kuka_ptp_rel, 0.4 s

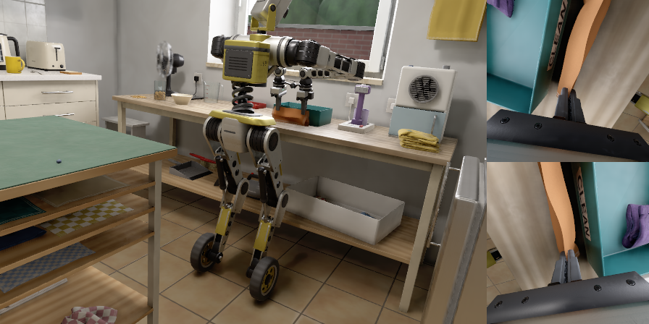R joints 79 28 -94 104 71 -82 -14, 431 -73 856, 14 0 -99, 99 2 14, 2. L joints 81 30 -97 106 72 -80 -7, 427 81 857, 14 0 -99, -99 -9 -14, 2. Torso joints 398. Base. Camera -1403 -869 1121, 81 51 -28, 55 -83 8

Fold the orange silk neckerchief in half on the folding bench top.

R: PTP_REL {A1 -1.28, A2 1.75, A3 -5.34, A4 10.11, A5 -14.39, A6 1.90, A7 11.59}
R: GRIP(0.3)
L: PTP_REL {A1 -1.05, A2 0.95, A3 -5.39, A4 9.59, A5 -14.24, A6 1.07, A7 12.06}
L: GRIP(5.0)
